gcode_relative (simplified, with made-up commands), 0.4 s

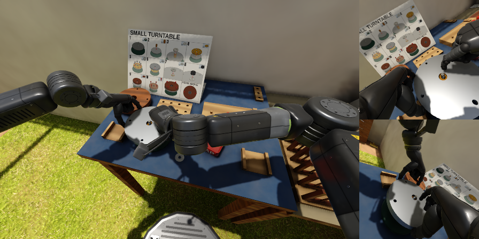R 429 116 90, 25 19 -95, 75 58 31, 50, tips 6 1 123, 15 89 124, 6 43 74, -10 41 66, -21 39 59. L 478 233 78, -9 -20 -98, -94 33 2, 50, tips 5 -8 124, 11 -100 123, 6 -44 64, -10 -41 58, -21 -41 52. Base. Head 6 40. Camera 156 11 465, 65 7 -76, 10 -100 -1

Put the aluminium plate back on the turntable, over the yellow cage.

T1 G91 G1 X1.7 Y-1.4 Z-0.1 A0.0 B0.0 C0.0 S35.7
T2 G91 G1 X1.9 Y-2.0 Z-0.6 A0.0 B0.0 C0.0 S34.5
